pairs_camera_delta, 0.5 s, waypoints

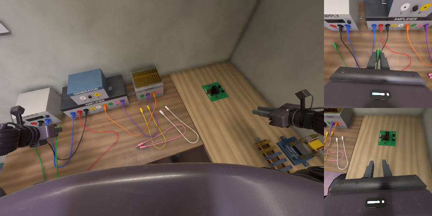R 434 11 568, -34 -17 93, 88 -41 25, 24. L -462 97 551, -9 4 99, 98 -17 10, 12. Base. Camera 1475, 0 -53 -85

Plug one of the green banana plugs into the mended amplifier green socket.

R: position x=+0 y=+0 z=+0 | L: position x=+110 y=-37 z=+43 rotation rx=-0.1 ry=-2.4 rz=-3.6 grip=-12 | base forward=+0 left=+0 turn_left=+0.0
